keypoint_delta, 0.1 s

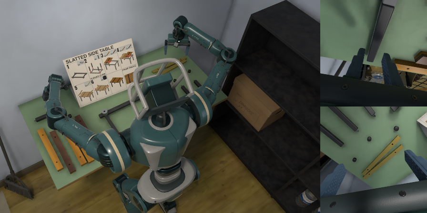R 174 1143 1217, 1 100 0, -100 1 -2, 110. L -537 1352 933, -35 91 -23, 54 -1 -84, 33. Base. Camera 1416, 6 81 59, 100 -7 0

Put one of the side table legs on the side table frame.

R500500500 L498504499501501500501501500 B500500500
